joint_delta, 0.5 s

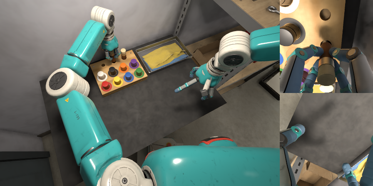R joints 137 26 -115 101 138 -54 55, 370 1 171, 1 0 -100, 95 30 1, 92, tips 0 -53 123, 96 0 108, 0 52 123, -96 0 109. L joints 68 53 -48 64 -104 97 93, 581 382 83, 1 -1 -100, 31 95 -1, 17, tips 0 16 123, 16 0 123, 0 -15 123, -15 0 123. Torso joints 398. Base. Camera 122 248 642, 41 -3 -91, 2 -100 4

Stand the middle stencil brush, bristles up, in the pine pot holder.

R500500500500500500500501t500500500i500500500m500500500r499500499 L493498498500498492499486t499489494i486499493m497516492r510499496 B500500500
